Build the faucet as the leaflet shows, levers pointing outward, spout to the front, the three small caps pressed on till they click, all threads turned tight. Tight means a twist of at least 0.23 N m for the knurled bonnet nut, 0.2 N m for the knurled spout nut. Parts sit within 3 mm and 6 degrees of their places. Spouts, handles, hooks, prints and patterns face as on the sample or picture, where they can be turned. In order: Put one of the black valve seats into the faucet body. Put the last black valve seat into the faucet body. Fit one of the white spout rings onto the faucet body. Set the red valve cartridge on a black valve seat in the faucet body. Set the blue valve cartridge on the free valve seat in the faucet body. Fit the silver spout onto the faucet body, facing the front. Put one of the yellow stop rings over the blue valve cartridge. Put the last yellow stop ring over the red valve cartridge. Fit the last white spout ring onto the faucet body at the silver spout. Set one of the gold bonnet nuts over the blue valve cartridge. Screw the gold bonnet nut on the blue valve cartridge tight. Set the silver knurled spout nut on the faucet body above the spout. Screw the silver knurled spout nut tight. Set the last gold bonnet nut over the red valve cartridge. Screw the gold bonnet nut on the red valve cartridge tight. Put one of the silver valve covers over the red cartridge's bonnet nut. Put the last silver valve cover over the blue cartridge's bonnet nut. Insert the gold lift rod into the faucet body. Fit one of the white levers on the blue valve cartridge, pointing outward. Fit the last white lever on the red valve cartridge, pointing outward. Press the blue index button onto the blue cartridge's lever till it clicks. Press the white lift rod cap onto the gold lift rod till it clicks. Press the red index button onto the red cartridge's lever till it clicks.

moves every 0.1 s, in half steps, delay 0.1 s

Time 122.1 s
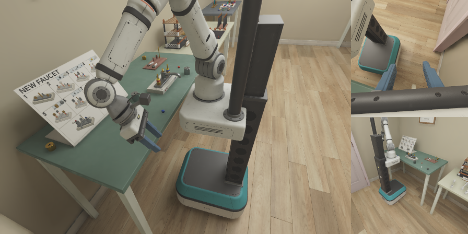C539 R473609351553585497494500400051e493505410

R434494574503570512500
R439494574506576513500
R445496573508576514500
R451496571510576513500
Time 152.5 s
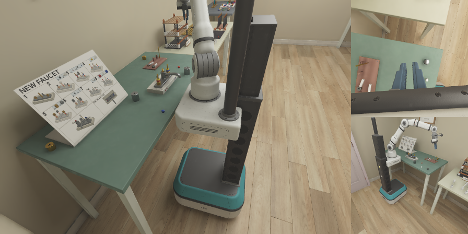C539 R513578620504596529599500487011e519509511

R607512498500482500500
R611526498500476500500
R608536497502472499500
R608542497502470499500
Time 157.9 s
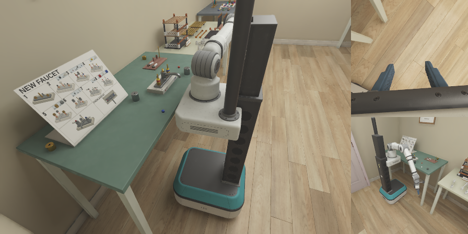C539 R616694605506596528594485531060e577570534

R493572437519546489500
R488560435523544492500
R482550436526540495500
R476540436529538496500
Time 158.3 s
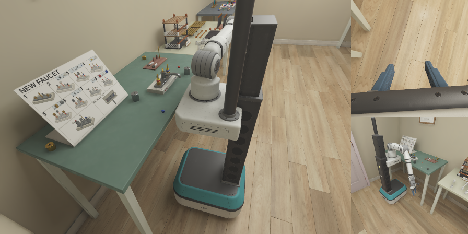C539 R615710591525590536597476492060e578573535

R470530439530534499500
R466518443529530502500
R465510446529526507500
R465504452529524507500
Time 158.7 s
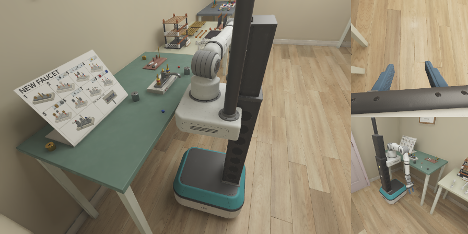C539 R608716578535581547592481465060e578575535

R465500457527520507500
R466496463523516507500
R473492469519514507500
R479492477516510506500
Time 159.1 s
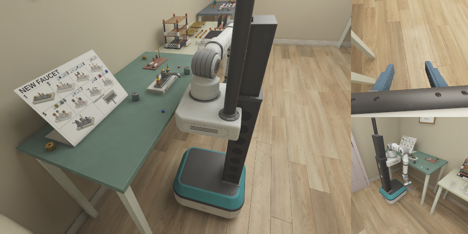C539 R602715570537574555587492451060e578578535

R484494483511506506500
R489496490506504504500
hold
hold
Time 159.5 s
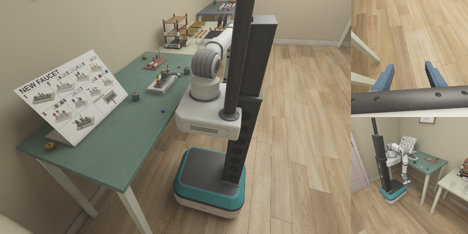C539 R598714566538571559584500446060e578578535

hold
R500502500
R500508500e502508499
R500516500e502516499
R500524500e502524499
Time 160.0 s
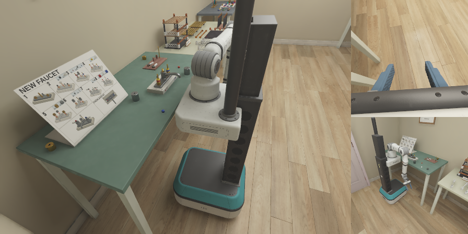C539 R598715566538571559584500446060e578579536

R500530500e500532500
R500540500e500540500
R500548500e500548500
R500554500e500554500
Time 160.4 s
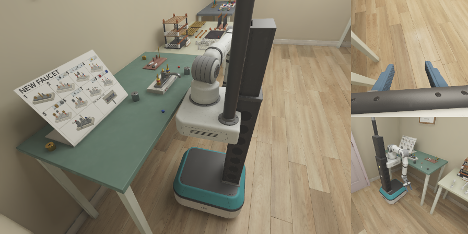C539 R598721566538571559584500446060e578586536

R500552500e502554499
R500550500e500552500
R500544500e500546500
R500544500e500544500
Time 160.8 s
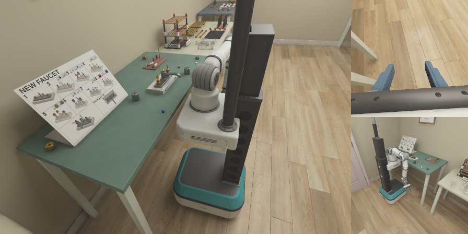C539 R598732566538571559584500446060e578597536

R500544500e500544500
R500546500e500546500
R500542500e500544500
R500540500e500542500
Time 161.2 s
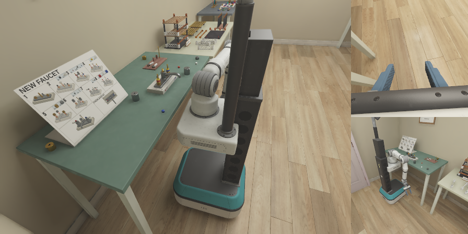C539 R598743566538571559584500446060e578606536

R500538500e500540500
R500536500e500538500
R500534500e500534500
R500536500e500536500
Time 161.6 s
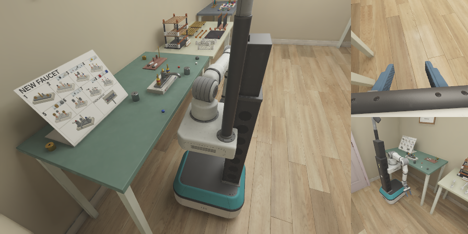C539 R598750566538571559584500446060e578614536

R500538500e500540500
R500536500e500538500
R500532500e500534500
R500532500e500532500
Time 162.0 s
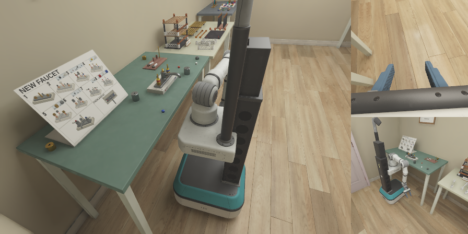C539 R598758566538571559584500446060e578622536

R500532500e500532500
R500532500e500532500
R500530500e501530497
R500538500e500540500
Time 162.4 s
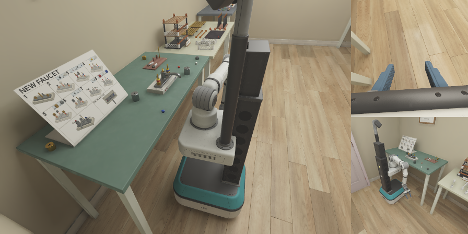C539 R598765566538571559584500446060e578628536

R500538500e500538500
R500538500e500540500
R500538500e500540500
R500536500e500538500
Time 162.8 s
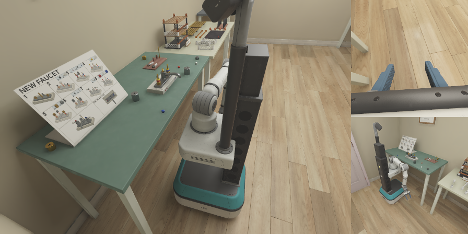C539 R598771566538571559584500446060e578636536

R500534500e500536500
R500534500e500534500
R500534500e500536500
R500534500e500534500
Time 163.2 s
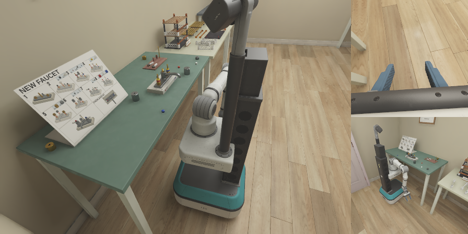C539 R598780566538571559584500446060e578643536

R500534500e500534500
R500534500e500534500
R500528500e501530497
R500522500e499524498
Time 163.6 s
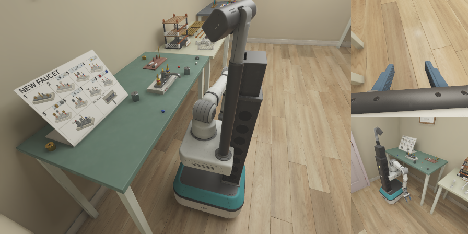C539 R598786566538571559584500446060e578650536

R500512500
hold
hold
hold
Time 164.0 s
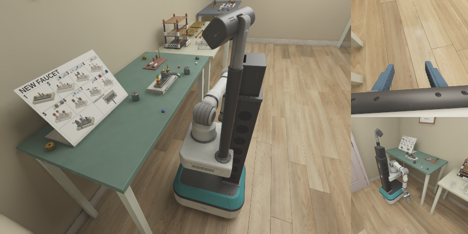C539 R598789566538571559584500446060e578653535

hold
R500502500
R500506500
R500514500e500514500
R500524500e500524500
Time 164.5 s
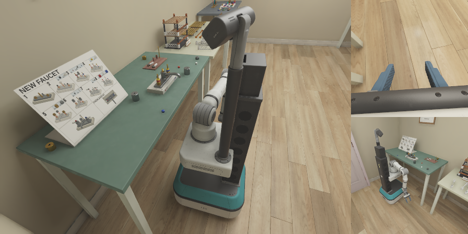C539 R598790566538571559584500446060e578654536

R500534500e500536500
R500542500e500544500
R500554500e500554500
R500554500e500556500
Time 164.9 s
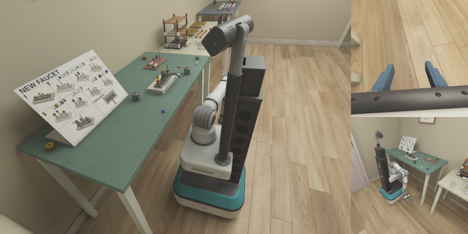C539 R598797566538571559584500446060e578660536

R500548500e500550500
R500546500e500548500
R500546500e500548500
R500546500e500548500
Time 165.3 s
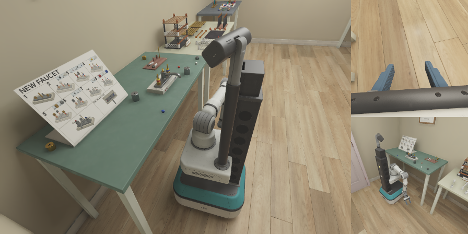C539 R598807566538571559584500446060e578671536

R500544500e500546500
R500542500e500544500
R500540500e500542500
R500538500e500540500
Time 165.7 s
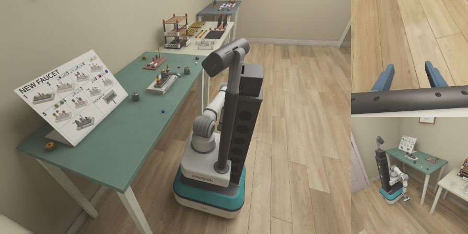C539 R598816566538571559584500446060e578680536

R500538500e500538500
R500536500e500538500
R500536500e500536500
R500534500e500536500
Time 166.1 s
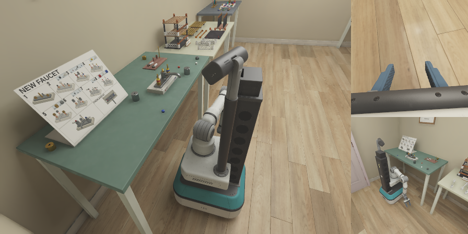C539 R598825566538571559584500446060e578688536

R500534500e500536500
R500534500e500536500
R500536500e500536500
R500536500e500536500
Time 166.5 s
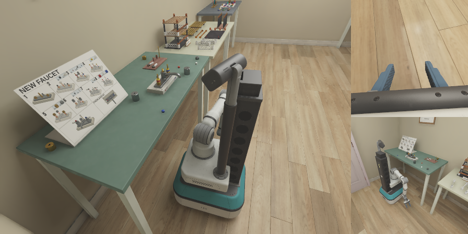C539 R598832566538571559584500446060e578695536

R500534500e500536500
R500532500e500532500
R500528500e501528497
R500522500e499522498
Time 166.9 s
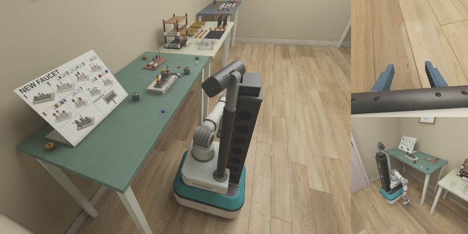C539 R598839566538571559584500446060e578703536

hold
hold
hold
hold
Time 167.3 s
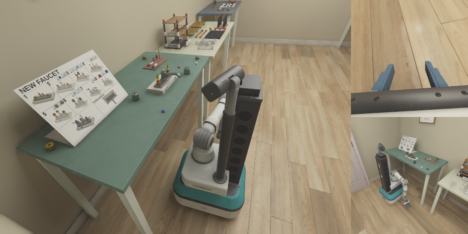C539 R598841566538571559584500446060e578705535

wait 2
B498500504
B493500512
B486500525
R498502501 B480499540
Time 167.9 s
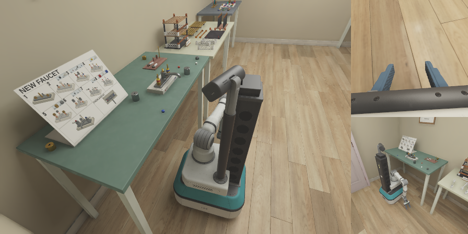C539 R599841566538571559584500446060e579705535

B473498554
R498500501 B467497566
R498500501 B462496577
B457495587
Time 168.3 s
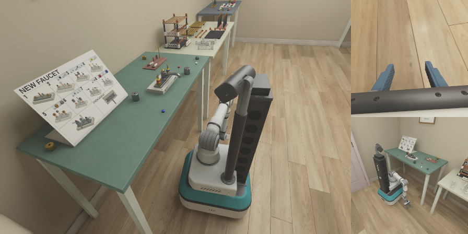C539 R596841568532571563589500455060e579705536

B454493594
R500500500500498500500 B451491599
R498500501 B448488600
B447486598
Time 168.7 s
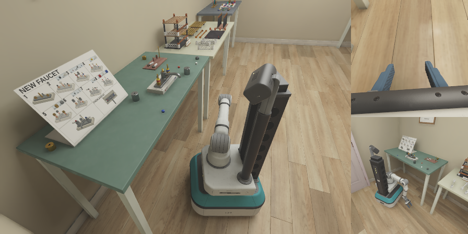C539 R586841572517571568597500475060e576705537

B447484597
B448482594
B449479589
B450476583
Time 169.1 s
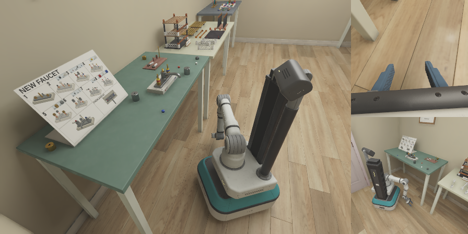C539 R573841572499571570600500501060e573705536

B452474577
B455473570
B459471560
R501500502 B465470548
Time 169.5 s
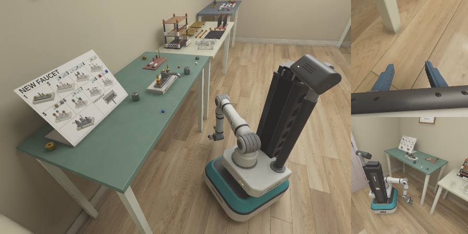C539 R564841571485571569598500521060e571705534

B472469536
R503500501 B479467525
R503500501500502500500 B487466512
B494466500
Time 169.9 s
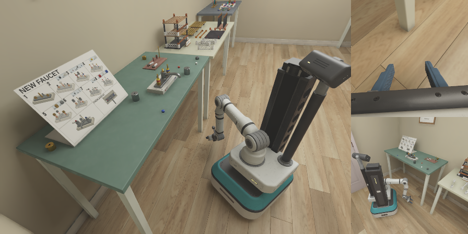C539 R558841569475571566593500536060e571705534

B496465488
B494465478
R503500501 B489465465
B484466448
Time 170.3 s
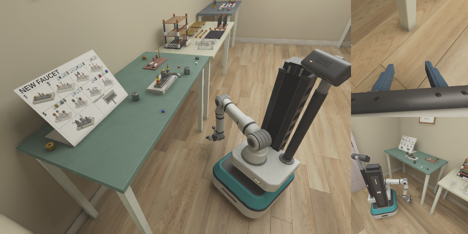C539 R559841569474571566593500537060e572705535

B479467429
R501500502 B474468412
R503500501 B470471398
B466473385
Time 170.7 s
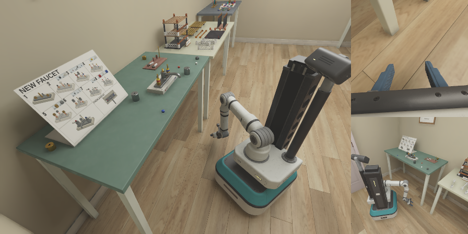C539 R574841578478571567595500531060e585705543

B464476375
R503500501 B461479367
B458483361
B456486357
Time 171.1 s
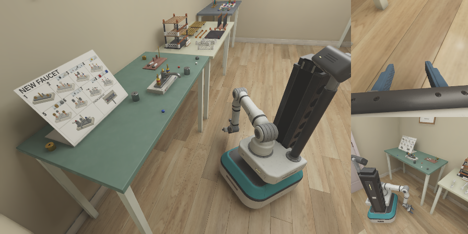C539 R611841594491571570599500513060e615705557

B455490352
R500500500500502500500 B455495349
B454499350
B455503352
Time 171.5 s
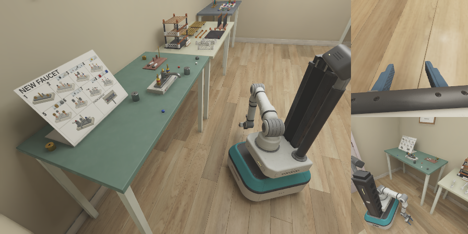C539 R652841603505571570600500493060e654705567

B456507362
R499500498 B458511376
R499500498 B460513394
B464516417
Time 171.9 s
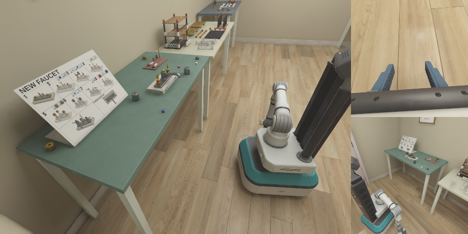C539 R708841602526571566593500464060e701705567

R496500502 B468519440
R496500502500498500500 B474521457
B480522470
R497500499 B487523483
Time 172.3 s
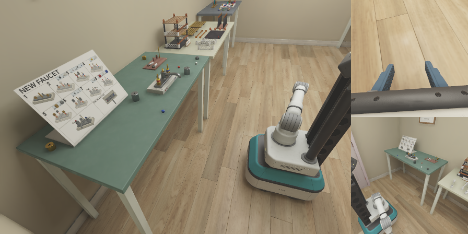C539 R755841589541571557582500442060e734705559

B493524495
hold
hold
hold
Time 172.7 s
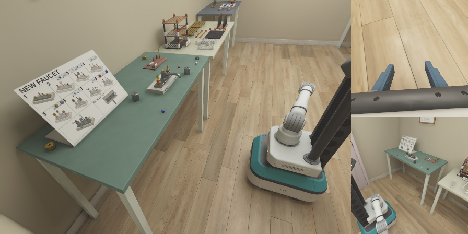C539 R764841585543571556579500439060e741705556

hold
R487500510500496500500 B500500500
R469500523500492500500
R444500536500486500500
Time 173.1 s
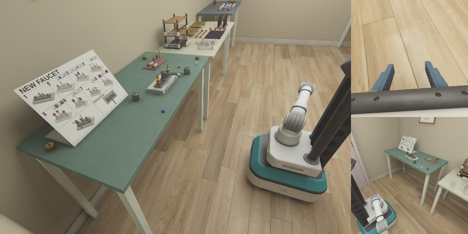C539 R762841586542571556580500440060e740705557

R426498549500482500500
R409500556500478500500
R398500557500476500500
R392500553500474500500
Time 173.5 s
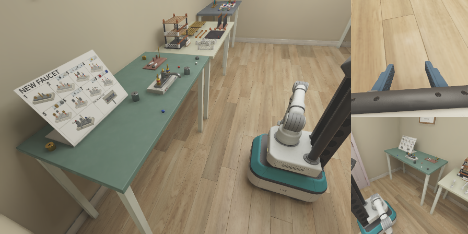C539 R748841595535571561587500450060e730705563

R391498549500474500500
R388500544500474500500
R387500540501474502465
R384500535501474502500
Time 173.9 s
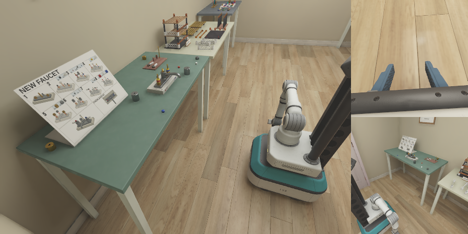C539 R726841605524571566594499466060e713705571

R383500529500474500500
R383500522500474500500
R381500519500474500500
R380500512500474500500
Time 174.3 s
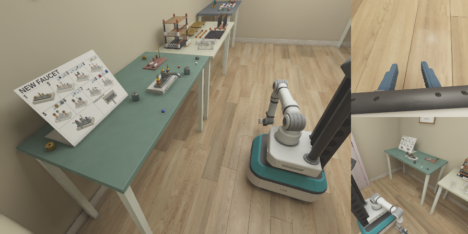C539 R705841611513571569598500482045e696705575

R381500508500474500500
R380500502501476502500
R380498497501476502500
R380498491500474500500
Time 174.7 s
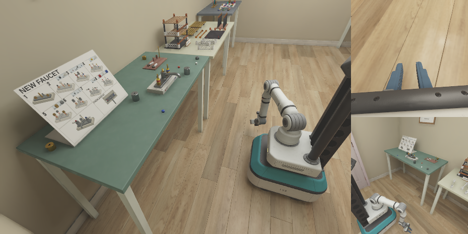C539 R681841613501571570600499500025e678706576

R382500486500474500500
R382500481500474500500
R382500477500474500500
R383498470500474500500
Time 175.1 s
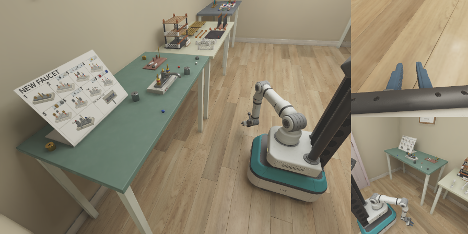C539 R657841611488571569599500517025e660706574

R385500464499474503500
R387500459499474503500
R390500455500474500500
R391500448500474500500
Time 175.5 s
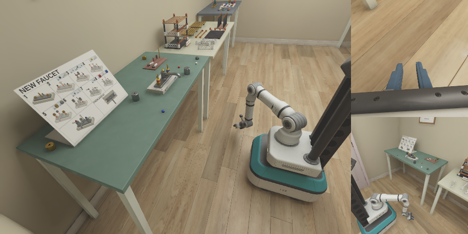C539 R633841604475571566594500535025e643705569

R394500445500474500500
R396500440500474500500
R399500436500474500500
R402498430498474501500
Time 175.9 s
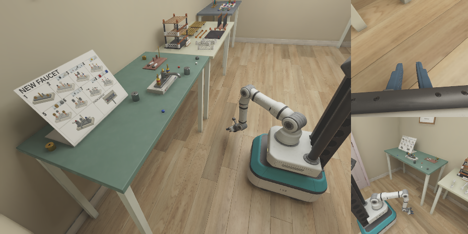C539 R611841594464571561586499551025e627705561

R405498427499474503500
R408500423501474502500
R414500421500476500500
R423500423500478500500
